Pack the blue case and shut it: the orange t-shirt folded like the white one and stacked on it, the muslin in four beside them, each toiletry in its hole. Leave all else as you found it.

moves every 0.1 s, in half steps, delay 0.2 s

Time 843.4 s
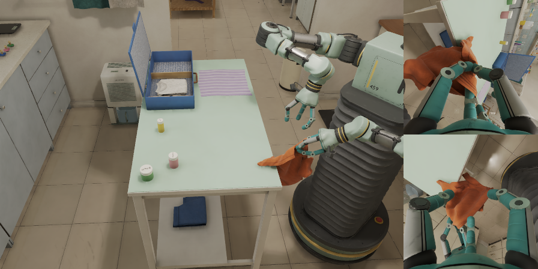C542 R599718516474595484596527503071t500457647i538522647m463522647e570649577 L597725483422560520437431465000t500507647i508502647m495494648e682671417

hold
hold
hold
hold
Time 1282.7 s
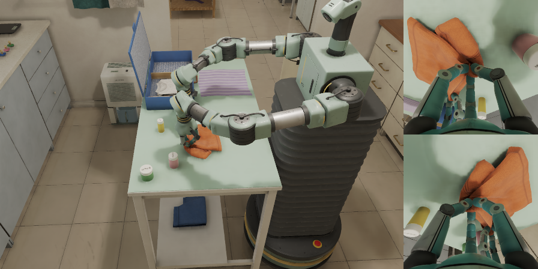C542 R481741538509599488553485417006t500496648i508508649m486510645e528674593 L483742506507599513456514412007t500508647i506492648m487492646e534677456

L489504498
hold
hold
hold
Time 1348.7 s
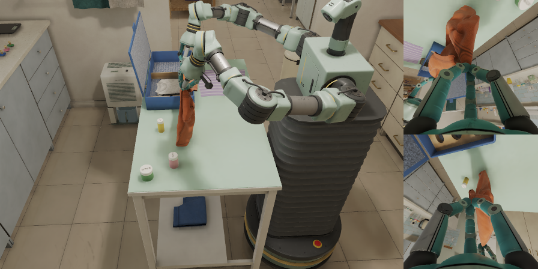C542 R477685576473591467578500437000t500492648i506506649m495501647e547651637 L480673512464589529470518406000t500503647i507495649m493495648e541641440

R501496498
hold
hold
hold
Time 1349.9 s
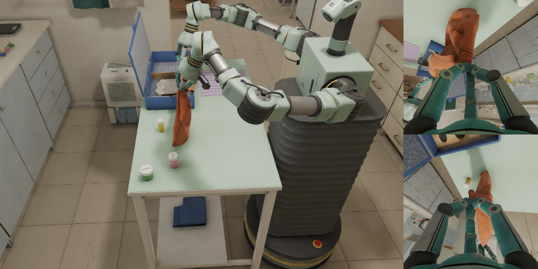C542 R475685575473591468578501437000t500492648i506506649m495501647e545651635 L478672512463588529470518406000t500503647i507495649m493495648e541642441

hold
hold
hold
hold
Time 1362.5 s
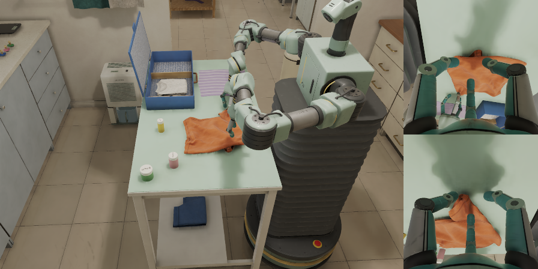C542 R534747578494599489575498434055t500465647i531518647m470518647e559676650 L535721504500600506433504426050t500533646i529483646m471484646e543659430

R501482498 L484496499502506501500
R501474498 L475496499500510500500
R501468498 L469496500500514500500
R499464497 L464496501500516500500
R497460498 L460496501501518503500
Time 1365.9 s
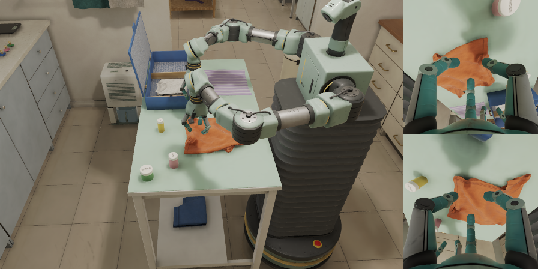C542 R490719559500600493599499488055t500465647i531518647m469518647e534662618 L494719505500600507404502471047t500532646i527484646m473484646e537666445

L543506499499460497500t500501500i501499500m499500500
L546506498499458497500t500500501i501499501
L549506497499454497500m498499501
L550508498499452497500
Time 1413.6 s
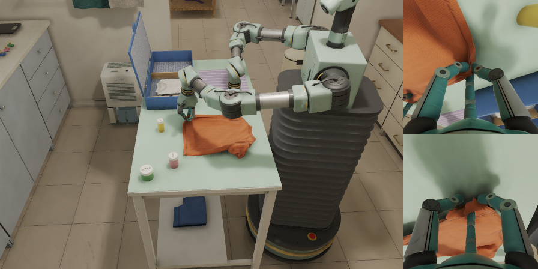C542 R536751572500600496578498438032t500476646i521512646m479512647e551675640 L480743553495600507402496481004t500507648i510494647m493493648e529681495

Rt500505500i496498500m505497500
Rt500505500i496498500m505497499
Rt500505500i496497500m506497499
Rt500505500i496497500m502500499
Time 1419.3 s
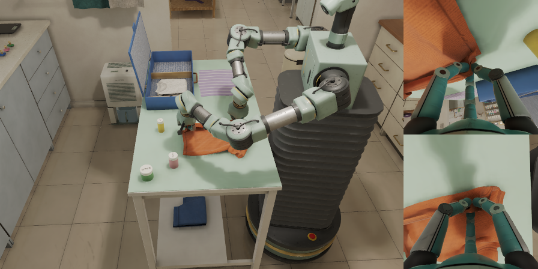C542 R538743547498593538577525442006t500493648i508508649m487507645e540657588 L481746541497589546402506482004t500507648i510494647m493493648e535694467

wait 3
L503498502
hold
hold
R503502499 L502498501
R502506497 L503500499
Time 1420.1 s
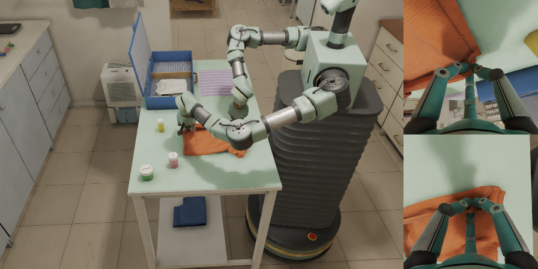C542 R538743547498593538577525442006t500493648i508508649m487507645e540657588 L481746541497589546402506482004t500507648i510494647m493493648e535694467

R503512492 L502502497
R504514490 L503504495
R505516489 L503504495
R504514490
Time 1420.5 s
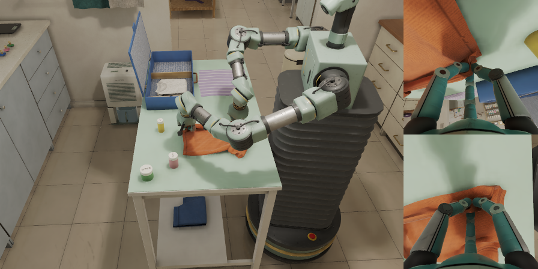C542 R538744546498593538577525442006t500493648i508508649m487507645e540658587 L481747541498589546402507482004t500507648i510494647m493493648e535694467

L503500499
hold
hold
hold
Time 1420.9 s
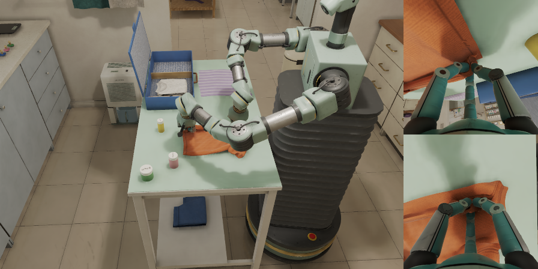C542 R538747544498593538577525442006t500493648i508508649m487507645e540661585 L481747540498589546402507482004t500507648i510494647m493493648e535695466

hold
hold
R503498502
hold
R502498504
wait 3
R503496499 L503496499m512510492
Rt500504496i493493494m503499498 L504496498t500496496i495503496m506506494
R502494497t500491498i505500497m496503500 L504494498t500509499i505498499m494499498
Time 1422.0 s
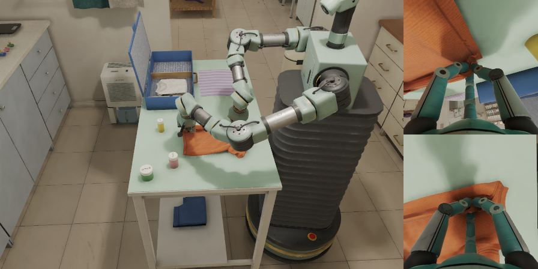C542 R538747544498593538577525442006t500493648i508508649m487507645e540661585 L481747540498589546402507482004t500507648i510494647m493493648e535695466

R502494497t500483499i513505498m491506501 L504494498t500517499i511494500m486495499
R503494495t500483500i514506499m491506502 L502494497t500517500i512493501m485493500
R503494495 L502494497m490495500
R503494495t500496500 L502494497t500503500
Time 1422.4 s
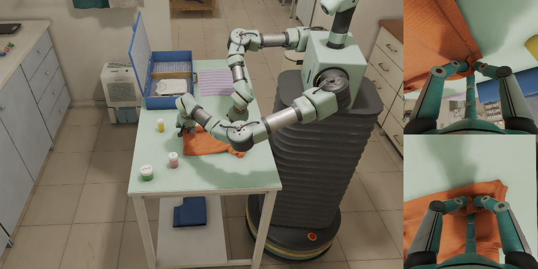C542 R538746544498593538577525442022t500481646i515509646m482510646e540660584 L481747540497589546402506482021t500519647i516491646m485491646e535695466

R502494497i501501500 L504492498i501499500m499499500
R502494497 L505492496
R502494497
R502494497 L503494495
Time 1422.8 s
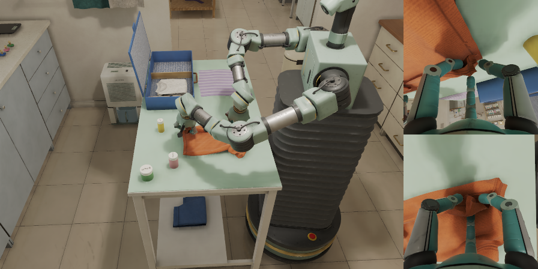C542 R538746543498593538577525442036t500474646i522513646m478513647e540660584 L481747539497589546402506482035t500526647i522487647m478487646e535694465

R502494497
R502494497 L502494497
R503494495 L504494498
R503494495 L504492498
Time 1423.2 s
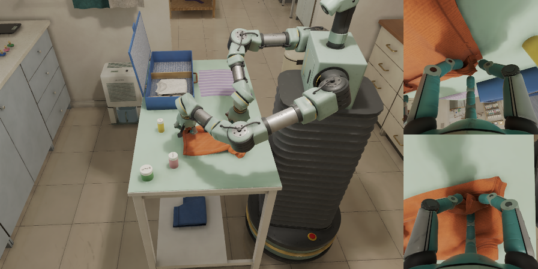C542 R538745542498593538577525442035t500474646i522513646m478513647e540660583 L481746538497589546402506482035t500525647i522487647m478487646e535694464

L504494498
R503494499 L504494498
L503496499
hold
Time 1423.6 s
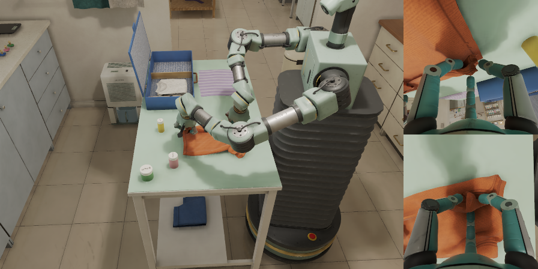C542 R538745541498593538577526442035t500474646i522513646m478513647e540659582 L481746537497589546402506482035t500525647i522487647m478487646e536694463

hold
R504490493 L502490497
R504482486 L503482492e498486496
R504472482 L503472483
R503466480 L505464480
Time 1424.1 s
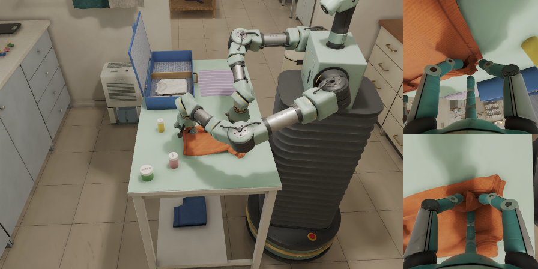C542 R538744540498593538577525442035t500474646i522513646m478513647e540659582 L481745537498589546402507482035t500525647i522487647m478487646e536694463

R504458486496498500500 L506458475498498499500
R501454494492494497500 L508452472494496499500
R497448508482490496500 L513446468486492496500
R495442520473484495500 L521440466478486493500
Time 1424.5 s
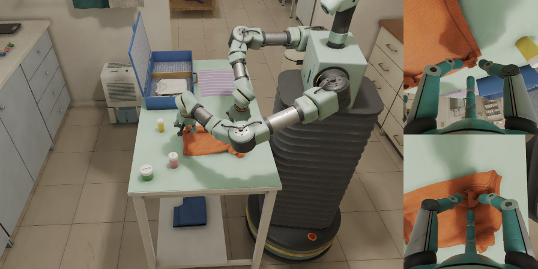C542 R539739537498593537578525442035t500474646i522513646m478513647e541655579 L481740533497589545402506481035t500525647i522487647m478487646e536690460

R488440535465482495500 L531436465474482493500
R484438544465480495500 L540434466472482492500
R481440554465482495500 L546436465472482492500
R479444556468484494500 L548438464475484491500
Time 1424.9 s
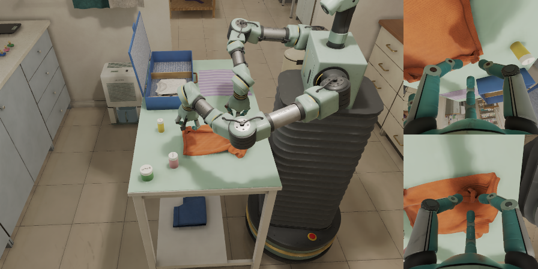C542 R537730540498597523583514446035t500474646i522513646m478513647e540651591 L485731527497594535404507473035t500525647i522487647m478487646e535682456

R478450557473486495500 L546446468478486493500
R482458552479488496500 L541454472483490494500
R488470538485492498500 L529468483489494495500
hold
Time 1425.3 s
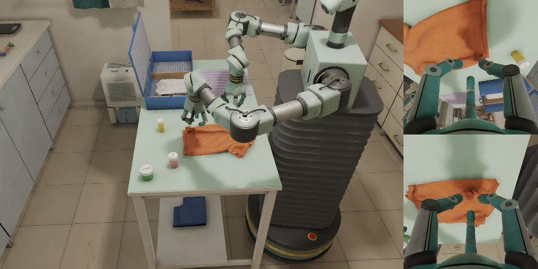C542 R534722548499600505588503453035t500474646i522513646m478513647e541652612 L492722521498598522407506464035t500525647i522487647m478487646e535671452

hold
hold
hold
hold
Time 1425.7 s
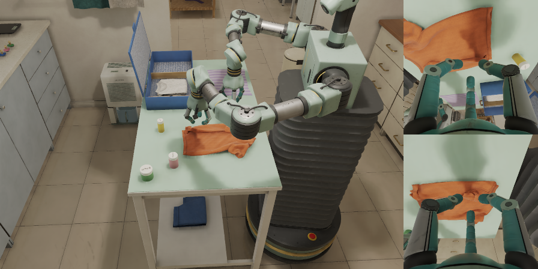C542 R532719551500600500589500455035t500474646i522513646m478513647e543652620 L494719519499598518408506462035t500525647i522487647m478487646e535667451

B500500504
B500503516
R503498502 B500507534
B499511550
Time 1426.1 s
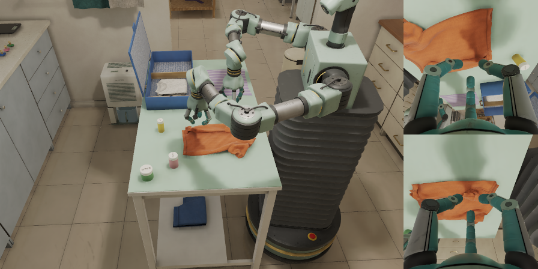C542 R532719551500600500590500456035t500474646i522513646m478513647e543652620 L495719518499598518408506461035t500525647i522487647m478487646e536667451

B499513561
B499514567
B499514567
B499513561
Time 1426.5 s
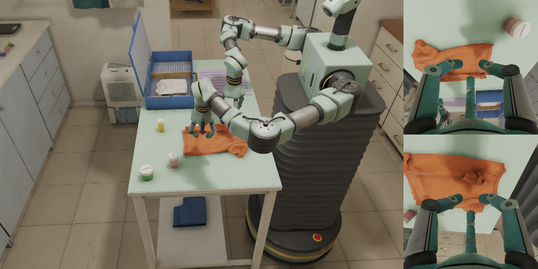C542 R532719531500600500595500470035t500474646i522513646m478513647e533652603 L499719492497598517415506447035t500525647i522487647m478487646e548667435

B499510549
B500507534
B500503516
hold
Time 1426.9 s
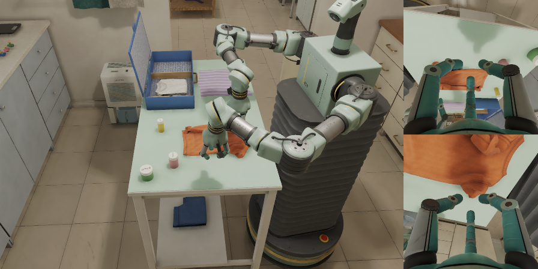C542 R535719508500600501599500486035t500474646i522513646m478513647e524652579 L510719466494598517425507434035t500525647i522487647m478487646e568667416

hold
hold
hold
hold
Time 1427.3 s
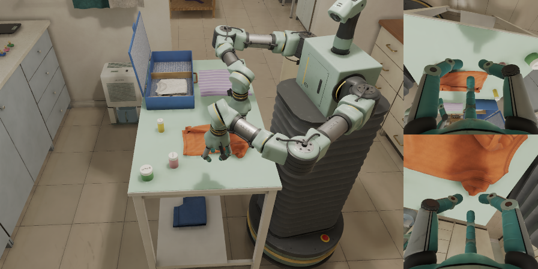C542 R535719508500600500599500487035t500474646i522513646m478513647e523652576 L510719464493598517426506433035t500525647i522487647m478487646e571667413

R483500504t500492500i507504500m493504499 L520498503498500499500t500503500i502499500m498499500
R462502507497502501500t500490500i509505500m491505499 L535498508
R439504511497504501500t500492500m493504500 L552500511497500498500t500502500
R430504510496506502500 L561500515495500497500
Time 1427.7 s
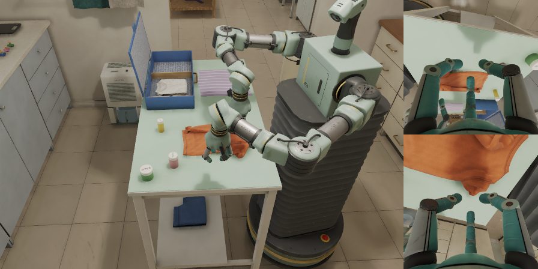C542 R534719507500600500599500487043t500470647i525515646m475514646e523652576 L512719464494598516426506433037t500527647i523487647m477487646e572667413

R419506509496506502500 L568504516493500496500
R413508507495506504500 L571504518494498494500
R409510507495506504500 L571508523494498494500
R408512504495506504500 L567510528494498494500
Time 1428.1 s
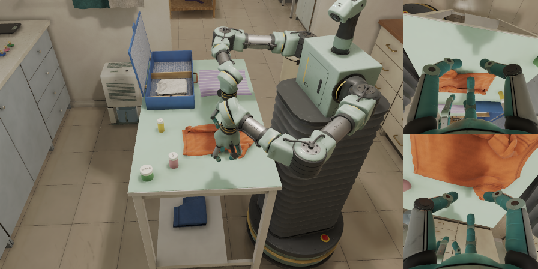C542 R522720508499600498599500484055t500464647i531518646m470517647e522655579 L521720466495599514426505433040t500528647i524486647m476486646e575666410

R409514502495506504500 L560512533493500493500
R412516502495504504500 L550514536493500493500
R416516499495498504500 L541514547493498496500
R420516495497492505500 L534518559495498497500
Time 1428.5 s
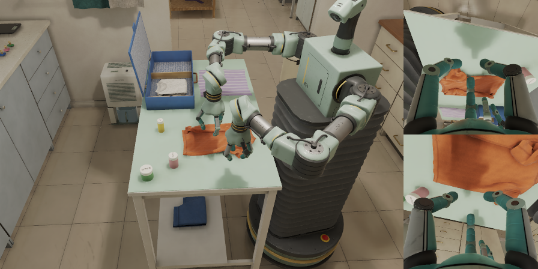C542 R507723509498600496598501481055t500464647i531518646m470517647e522660580 L532722470498599510427505432040t500528647i524486647m476486646e577664408

R427518492498490503500 L528520572494496499500
R434518489498488503500 L524522583
R444518488498490503500 L518522589496498500500
R453516489498490503500 L512520590496498500500
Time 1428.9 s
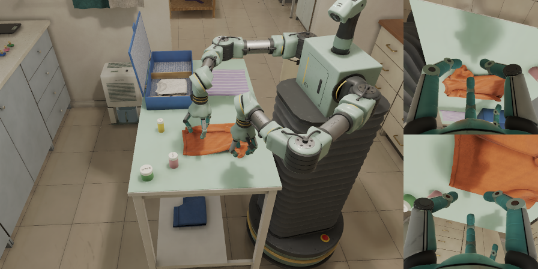C542 R494726507496600494599503484055t500464647i531518646m470517647e522665577 L537725479500600506428504431040t500528647i524486647m476486646e572664413

R461514490498492503500 L506520584496498500500
R469512490498492503500 L504516573
L503510549
R492502495 L502504527
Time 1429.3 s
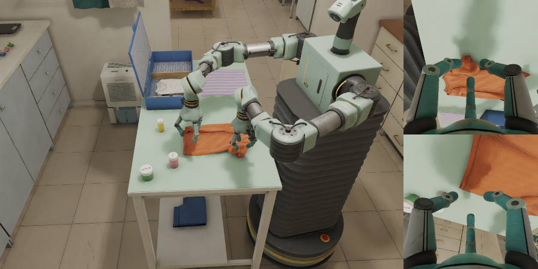C542 R486729505496600493599503490055t500464647i531518646m470517647e522669572 L539729493500600504429503430040t500528647i524486647m476486646e563664423

hold
hold
R503498502
hold
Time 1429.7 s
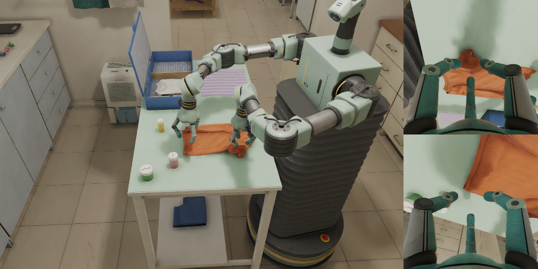C542 R483730504495600492600504491055t500464647i531518646m470517647e523670570 L539730497500600504429502430040t500528647i524486647m476486646e560665429

hold
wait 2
R503496499 L501498498
hold
hold
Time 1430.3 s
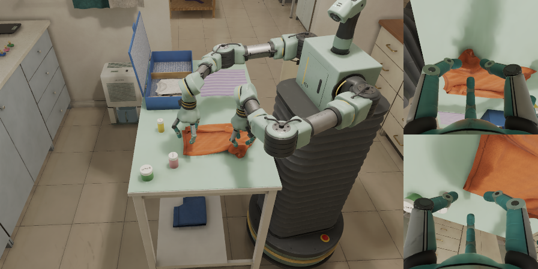C542 R483730505495600492600504491055t500464647i531518646m470517647e523670570 L539730497500600504429503430040t500528647i524486647m476486646e560665429

hold
hold
R502508501 L503508502
R499520497 L505520503
R498534496 L506534506
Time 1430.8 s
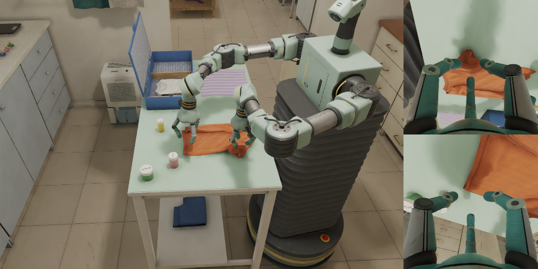C542 R483730504495600492600504491055t500464647i531518646m470517647e523670570 L538730497500600504429503430040t500528647i524486647m476486646e560665429

R494544494 L506544506
R495550497 L506550506
R495554497 L506554506
R498552499 L506552506
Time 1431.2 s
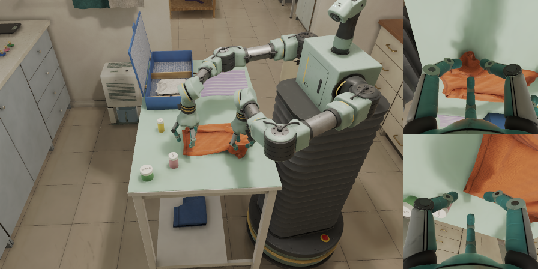C542 R482736504495600493600504491055t500464647i531518646m470517647e523673568 L539736498500600504429503430040t500528647i524486647m476486646e560668429

R500550500 L505550503e505550503
R502542501 L503544502e506546501
R503536502 L502538501e506542501
R503528502 L502528501
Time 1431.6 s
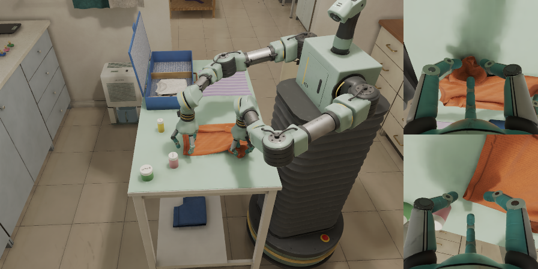C542 R482745503495600493600504491055t500464647i531518646m470517647e524679566 L540745498500600504429503430040t500528647i524486647m476486646e560676430

R503522502 L502522501
L502512501
R502504501
hold
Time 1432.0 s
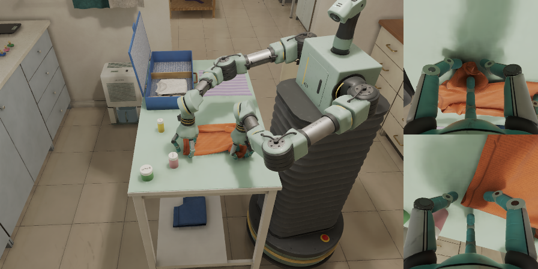C542 R482750503495600493600504491055t500464647i531518646m470517647e525682565 L539750498500600504429503430040t500528647i524486647m476486646e561681430

hold
Ri500499501
hold
Rt500505500i496498500m504497500 Lt500495500i496503500m504502500
Ri496497500
R503500502500500500500t500505500i496497500m505498500 L502498501t500495500i496503500m504502500
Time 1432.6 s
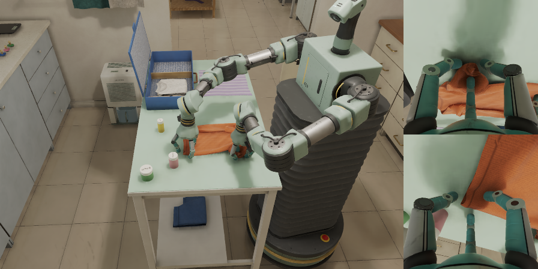C542 R482750503495600493600504491055t500465647i531518647m470517647e525683565 L540751498500600504429502430039t500528647i524486647m476486646e561682430

Rt500505500i496497500m505498500 Lt500495500i495502500m504503500
Rt500505500i496497500m505498500 Lt500495500i495502500m504503500
Rt500505500i496497500m504497500 Lt500495500i495502500m504503500
Rt500505500i496497500m504497500 Lt500495500i495503500m504502500
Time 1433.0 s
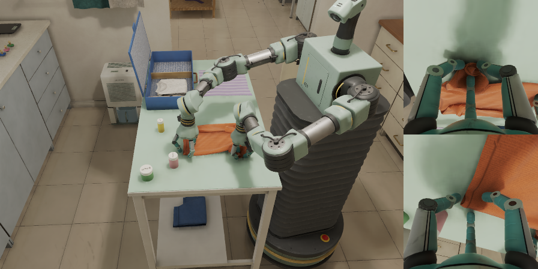C542 R482750503495600493600504491043t500472647i528516647m476514647e525683565 L540751498500600504429502430027t500521647i518489647m481489647e561682430

R503498499t500505500i496497500m504497500 Lt500495500i496503500m504502500
Rt500505500i495497500m505497500 Lt500495500i495503500m504502500
Rt500505500m505498500 Lt500495500i495503500m504503500
Rt500505500i495498500m505497500 Lt500495500i495503500m505503500
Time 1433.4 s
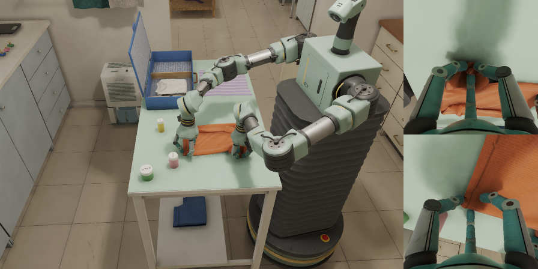C542 R482750503495600493600504491032t500478647i524514647m481511647e525683565 L540751498500600504429502430015t500514647i513492647m486492647e561682430

Rt500505500i495497500m505497500 Lt500494500i495503500m505503500
Rt500505500i495497500m505497500 Lt500494499i494503499m505503499
Rt500505500i495497500m505497500 Lt500494499i493504499m506503499
Rt500505500i494497500m505497500 Lt500493499i493504498m506503499
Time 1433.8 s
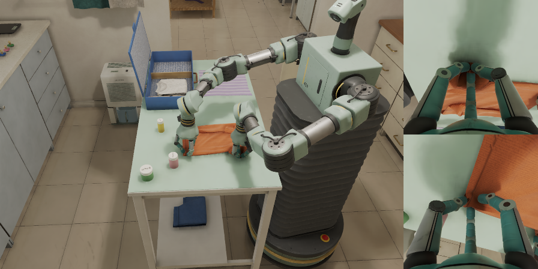C542 R482750503495600493600504491021t500484647i520512647m486508647e525683565 L540751498500600504429502430005t500509647i509495648m489494647e561682430

Rt500505500i494497499m505497499 Lt500498499i497502498m505502499
Rt500505500i494497499m505497499 Lt500493497i490506495m508504496
Rt500505500i494497499m505497499 Lt500489495i486508492m513507493
Rt500506500i495497500 Lt500488494i484509491m514508492
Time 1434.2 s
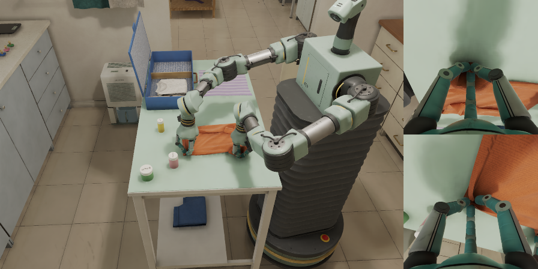C542 R482750503495600493600504491009t500490647i515509647m491505647e525683565 L540750498500600504429502430004t500508648i509495649m490494649e561682430

Rt500507499i496497500m506496499
Rt500503499i496497500m502498499
Ri495497500m502497498
Ri494497500
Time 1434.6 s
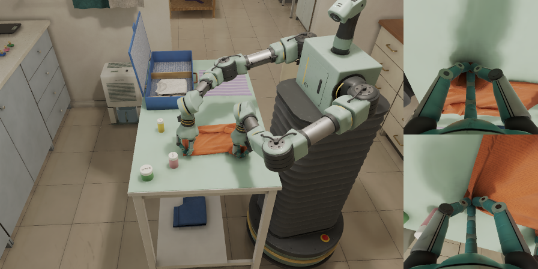C542 R482750503495600493600504491004t500492649i510506647m492507649e525683565 L539750498500600504429502430003t500507648i508495649m490494648e561682430

Ri494496499
Rt500506497i495497497m505495497
R502500501t500509495i491495494m510493494
Rt500512494i488493492m514491492
Rt500512494
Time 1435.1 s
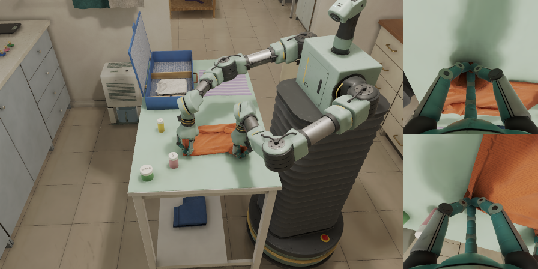C542 R482750503495600493600504491002t500492648i508505648m492506648e525683565 L540750498500600504429502430003t500507648i508495649m490494648e561682430

hold
L502500501
hold
L502502501
R502500501
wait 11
R503494502 L502494501
R503488502 L503484502
R502480504 L502472504
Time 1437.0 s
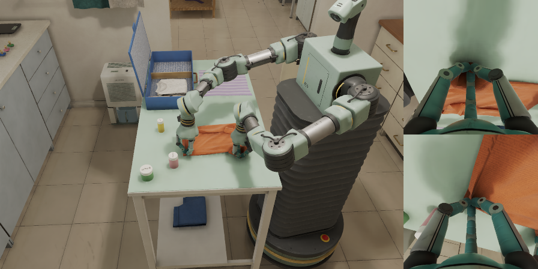C542 R482750503495600493600504491002t500493648i507505648m492506648e525683564 L539750498500600504429503430003t500507648i508495649m490494648e561682430

R502472504 L501462506
R503468507 L501456506
R504468505 L501454506
R504472505 L502460504
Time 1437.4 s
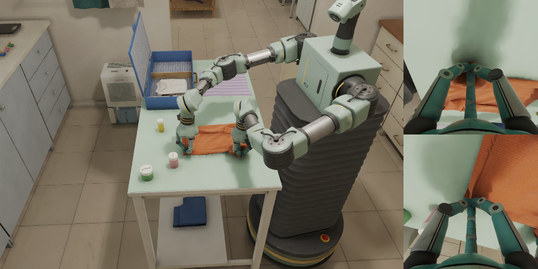C542 R481748503495600493600504491001t500493648i507505647m492506648e525682565 L539747499500600504429502429002t500507648i508495649m490494648e560679430

R502476504 L502466504
R502482504 L502478504
hold
hold
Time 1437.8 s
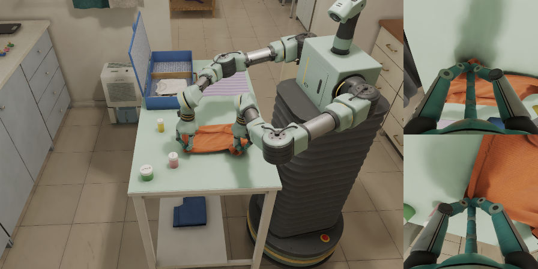C542 R482744504495600493600504491001t500493648i507505647m493507648e524680567 L539741499500600504429502430002t500507648i508495649m490494648e559674430

hold
hold
hold
hold
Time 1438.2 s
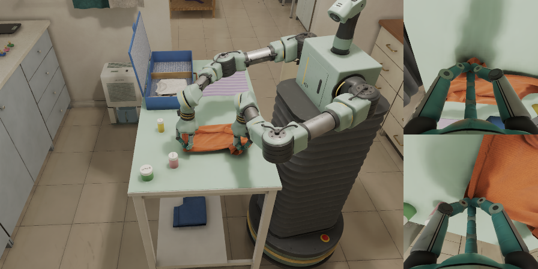C542 R482743504495600493600504491001t500493648i507505647m493507648e524679567 L539740499500600504429503430002t500507648i508495649m490494648e559673431

hold
hold
hold
hold
hold
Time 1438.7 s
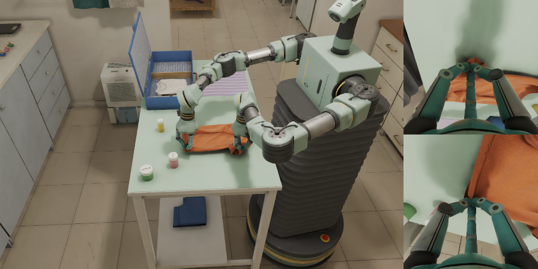C542 R482743504495600493600504491001t500493648i507505647m493507648e524679567 L539740499500600504429503430002t500507648i508495649m490494648e559673431

hold
hold
hold
hold
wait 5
